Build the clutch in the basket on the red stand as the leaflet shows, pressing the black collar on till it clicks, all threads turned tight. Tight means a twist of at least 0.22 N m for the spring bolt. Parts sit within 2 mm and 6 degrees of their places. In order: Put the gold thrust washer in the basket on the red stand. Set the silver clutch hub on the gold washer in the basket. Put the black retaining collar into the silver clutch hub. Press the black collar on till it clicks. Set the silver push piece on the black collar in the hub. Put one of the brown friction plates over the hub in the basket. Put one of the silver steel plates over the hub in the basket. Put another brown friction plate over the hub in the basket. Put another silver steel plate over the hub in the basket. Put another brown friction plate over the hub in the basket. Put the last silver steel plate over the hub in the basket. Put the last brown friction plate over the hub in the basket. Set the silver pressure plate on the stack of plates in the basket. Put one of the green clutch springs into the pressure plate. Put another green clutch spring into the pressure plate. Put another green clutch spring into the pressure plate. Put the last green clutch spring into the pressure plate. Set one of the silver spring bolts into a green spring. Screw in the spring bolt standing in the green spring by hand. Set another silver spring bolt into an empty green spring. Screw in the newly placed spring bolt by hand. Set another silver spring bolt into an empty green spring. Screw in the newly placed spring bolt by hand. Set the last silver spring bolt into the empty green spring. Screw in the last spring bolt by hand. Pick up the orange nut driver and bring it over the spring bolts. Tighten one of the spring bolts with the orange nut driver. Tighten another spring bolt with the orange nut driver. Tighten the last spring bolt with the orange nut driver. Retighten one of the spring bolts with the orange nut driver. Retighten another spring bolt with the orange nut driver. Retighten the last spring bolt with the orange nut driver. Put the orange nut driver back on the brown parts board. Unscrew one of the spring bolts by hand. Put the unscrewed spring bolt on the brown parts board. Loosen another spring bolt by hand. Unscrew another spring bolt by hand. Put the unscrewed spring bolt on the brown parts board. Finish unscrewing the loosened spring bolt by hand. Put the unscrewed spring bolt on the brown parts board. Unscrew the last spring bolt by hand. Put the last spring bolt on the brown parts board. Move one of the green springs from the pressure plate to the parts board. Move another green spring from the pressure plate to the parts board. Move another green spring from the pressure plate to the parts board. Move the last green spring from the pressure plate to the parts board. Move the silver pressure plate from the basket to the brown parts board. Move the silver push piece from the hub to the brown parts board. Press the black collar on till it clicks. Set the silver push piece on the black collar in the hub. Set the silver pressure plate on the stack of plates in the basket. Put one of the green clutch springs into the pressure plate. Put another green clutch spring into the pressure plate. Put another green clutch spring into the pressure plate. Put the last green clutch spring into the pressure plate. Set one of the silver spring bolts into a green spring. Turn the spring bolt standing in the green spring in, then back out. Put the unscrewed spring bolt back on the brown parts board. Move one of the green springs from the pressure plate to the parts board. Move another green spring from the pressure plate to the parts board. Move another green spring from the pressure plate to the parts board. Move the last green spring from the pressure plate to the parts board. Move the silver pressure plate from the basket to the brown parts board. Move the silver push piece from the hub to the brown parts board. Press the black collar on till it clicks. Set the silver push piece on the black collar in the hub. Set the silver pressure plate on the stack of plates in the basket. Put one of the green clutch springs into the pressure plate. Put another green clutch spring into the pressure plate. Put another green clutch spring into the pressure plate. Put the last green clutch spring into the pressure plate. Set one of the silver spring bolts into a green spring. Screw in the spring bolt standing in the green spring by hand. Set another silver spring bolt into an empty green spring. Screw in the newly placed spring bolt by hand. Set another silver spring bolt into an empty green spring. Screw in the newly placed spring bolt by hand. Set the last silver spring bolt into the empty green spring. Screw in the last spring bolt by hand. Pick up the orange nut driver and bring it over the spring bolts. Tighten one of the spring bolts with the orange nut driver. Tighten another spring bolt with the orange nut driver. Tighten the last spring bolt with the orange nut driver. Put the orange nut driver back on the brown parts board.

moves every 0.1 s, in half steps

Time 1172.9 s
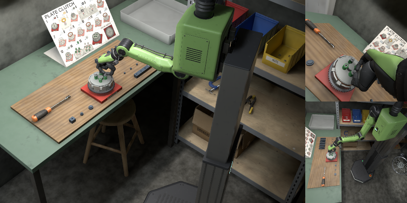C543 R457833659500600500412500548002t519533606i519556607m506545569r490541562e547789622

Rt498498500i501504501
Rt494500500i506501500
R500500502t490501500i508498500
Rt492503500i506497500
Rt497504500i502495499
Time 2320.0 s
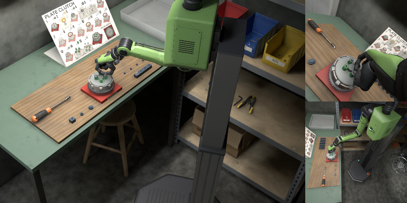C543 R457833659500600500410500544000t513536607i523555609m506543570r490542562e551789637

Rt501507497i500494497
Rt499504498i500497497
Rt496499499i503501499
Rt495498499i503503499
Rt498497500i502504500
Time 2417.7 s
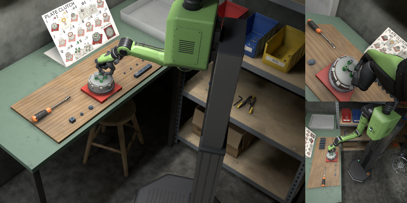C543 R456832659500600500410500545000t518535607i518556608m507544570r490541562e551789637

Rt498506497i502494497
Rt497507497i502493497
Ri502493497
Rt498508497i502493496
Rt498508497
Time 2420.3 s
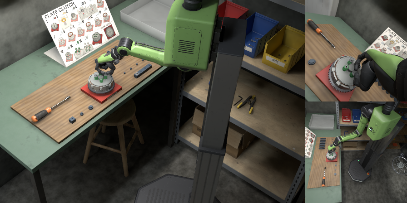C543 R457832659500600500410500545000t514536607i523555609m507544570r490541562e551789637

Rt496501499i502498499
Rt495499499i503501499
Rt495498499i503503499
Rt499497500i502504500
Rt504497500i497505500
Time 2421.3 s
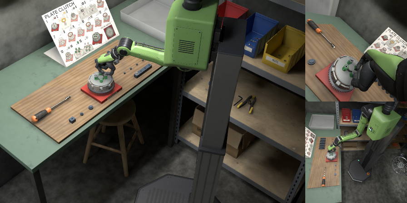C543 R457832659500600500410500545003t518533606i518559608m507544570r490541562e551789637

Rt500508498i501491498
Rt499506498
Rt498506498
Ri502493496
Rt498507497
Rt498507497i503493497
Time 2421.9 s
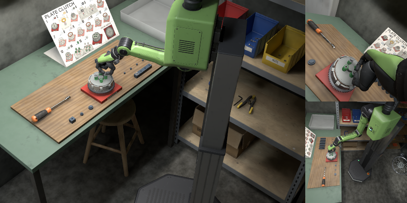C543 R457832659500600500410500545000t516535607i519556608m507544570r490541562e551789637

Rt498508497
Rt498508497i502492497
hold
Rt499508497
Rt496500499i502500499
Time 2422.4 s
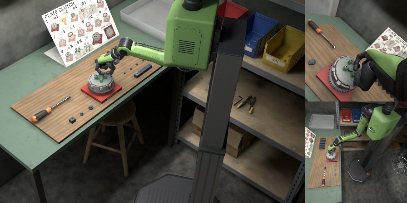C543 R457832658500600500410500545000t513536607i525554609m507544570r490541562e551789637

Rt494498499i503503499
Rt496497499
Rt501497500i499505500
Rt507497500i494504500
Rt510498500i492504500
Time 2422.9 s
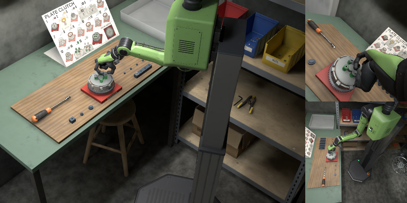C543 R457832659500600500410500545002t511534606i525559608m507544570r490541562e551789637

Rt508499500i493501500
Rt504502499i497497499
Rt501505499i499493499
Rt500507498i501491498
Rt499506499i501493498
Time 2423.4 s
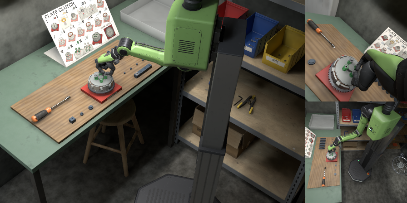C543 R457832659500600500410500545000t518535606i519556608m507544570r490541562e551789637

hold
Rt498506498i502493497
Rt498507497
Rt498507497
Rt498508497i502493497
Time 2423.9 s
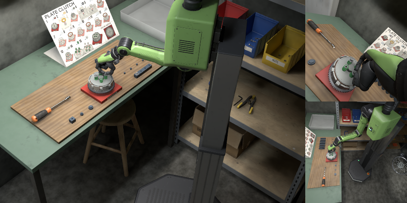C543 R456832659500600500410500545000t516535607i520556609m507544570r490541562e551789637

Rt498508497
Ri501492496
Rt499508497i500492496
Rt496501499i502498499
Rt494499499i503502499
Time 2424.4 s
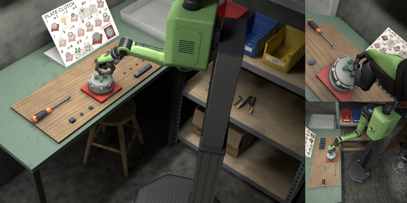C543 R457832659500600500410500545000t511537607i525553609m507544570r490541562e551789637

Rt495498499i503503499
Rt500497500i501504500
Rt505497500i496504500
Rt509497500i492504500
Rt509498500i492503500
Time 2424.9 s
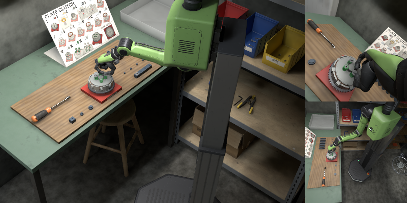C543 R457832659500600500410500545004t515533606i521560608m507544570r490541562e551789637

Rt506500499i496499499
Rt502504499i499494499
Rt500507498i501491498
Rt499507498i501492498
Rt499506498
Rt498506498
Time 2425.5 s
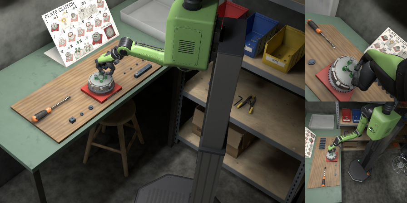C543 R457832659500600500410500545000t518535607i518556608m507544570r490541562e551789637

Rt498506497i502493497
Rt498507497
Rt498507497i503493497
Rt498508497
Rt498508497i501492496
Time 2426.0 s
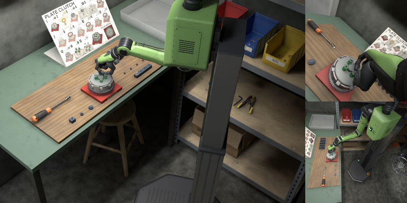C543 R457832659500600500410500545000t514536607i523555609m507544570r490541562e551789637

Ri500492496
Rt497502499i502498499
Rt495499499i503500499
Rt495498500i503503500
Rt498497500i502504500
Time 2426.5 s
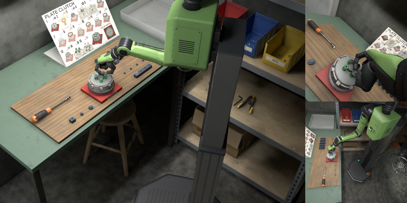C543 R457833659500600500410500545000t508536607i527555608m507544570r490541562e551789637

Rt503497500i498505500
Rt507497500i493504500
Rt509498500i491503500
Ri494500500
Rt504503499i498496499
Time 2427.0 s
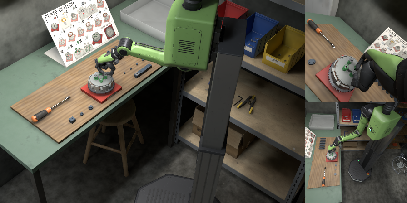C543 R457832659500600500410500545004t518532607i519560608m507544570r490541562e551789637

Rt501506498i500492498
Rt501508498i501491498
Rt499506498
Ri501494497
Rt498506497i502494497
Rt498507497
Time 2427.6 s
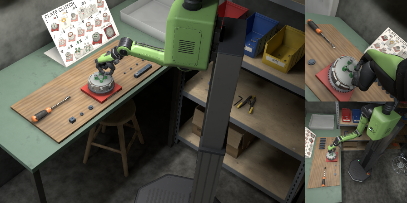C543 R456832659500600500410500545000t517535607i519556609m507544570r490541562e551789637

Rt497507497i502493497
Rt498508497i502493497
Rt498508497i502492497
hold
Rt499508497
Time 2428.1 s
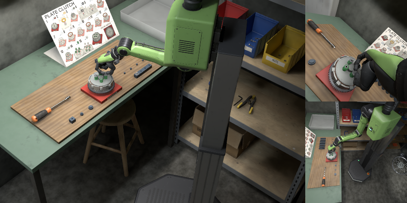C543 R457832658500600500410500545000t513536607i524554609m507544570r490541562e551789637

Rt496500500i502500499
Rt494498499i503502499
Ri503503499
Rt501497500i500504500
Rt506497500i495505500
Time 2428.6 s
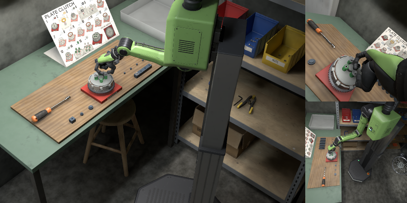C543 R457833659500600500410500545001t508535606i527557608m507544570r490541562e551789637

Rt510497500i492504500
Ri493502500
Rt505501499i496498499
Rt502505499i499493499
Rt501508498i501491498
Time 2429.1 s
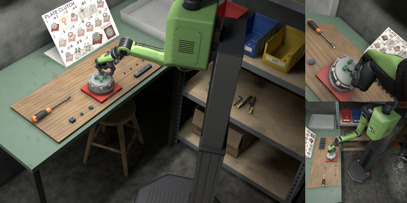C543 R457832659500600500410500545002t519534606i518558608m507544570r490541562e551789637

Rt499507499i501492498
hold
Rt498506498
Rt498506497i502493496
Rt498507497
Rt498507497i503493497
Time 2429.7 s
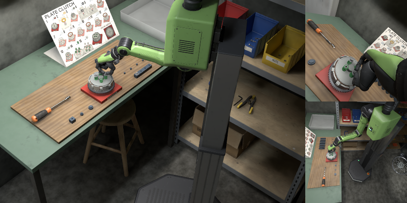C543 R457832659500600500410500545000t516535607i520556609m507544570r490541562e551789637

Rt498508497
Rt498508497i502492497
hold
Rt496501499i502498499
Rt495499499i503501499
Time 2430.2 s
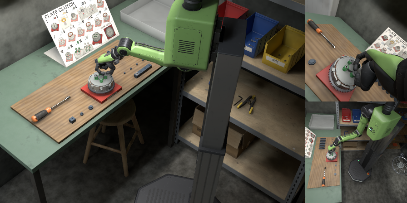C543 R456832658500600500410500545000t511537607i525553609m507544570r490541562e551789637

Rt495498499i503503499
Rt499497500i501504500
Rt504497500i497505500
Rt509497500i493504500
Rt510498500i492503500
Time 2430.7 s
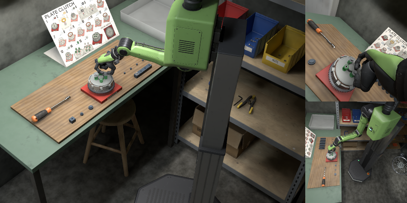C543 R457832659500600500410500545004t515533606i522560608m507544570r490541562e551789637

Rt506500500i494500500
Rt502503499i498495499
Rt500506498i500492498
Rt500507498i501491498
Rt499506498i501493498
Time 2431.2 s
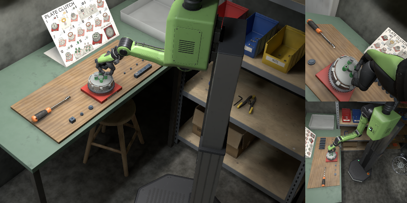C543 R456832659500600500410500545000t518535607i518556608m507544570r490541562e551789637

hold
Rt498507497i502494496
Ri502493496
Rt497507497i503493497
Rt497508497
Ri502492497
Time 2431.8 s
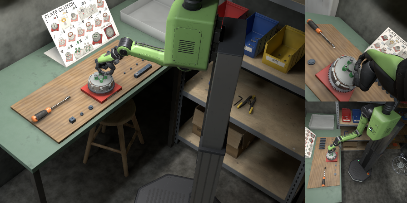C543 R457832659500600500410500545000t514536607i522555609m507544570r490541562e551789637

Rt499508497
Ri499493496
Rt497500499i502501499
Rt495498499i503503499
Rt496497499
